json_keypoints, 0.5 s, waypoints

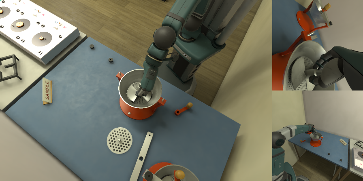R 605 221 149, 22 -22 -95, 71 71 0, 18, tips 15 29 125, 21 62 125, 4 62 126. Camera 798 433 741, -26 -34 -90, -83 56 3
{"arm": {"points": [578.6, 247.4, 262.7, 591.7, 207.2, 148.8, 619.0, 234.4, 148.8], "thumb": [14.8, 28.6, 124.5], "index": [21.0, 62.0, 125.4], "middle": [3.7, 62.2, 126.2]}}

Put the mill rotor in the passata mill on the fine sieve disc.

{"arm": {"points": [566.1, 251.3, 258.3, 596.9, 212.0, 148.6, 611.5, 230.2, 148.6], "thumb": [14.8, 34.7, 123.2], "index": [21.0, 58.9, 124.3], "middle": [3.8, 59.7, 125.5]}}
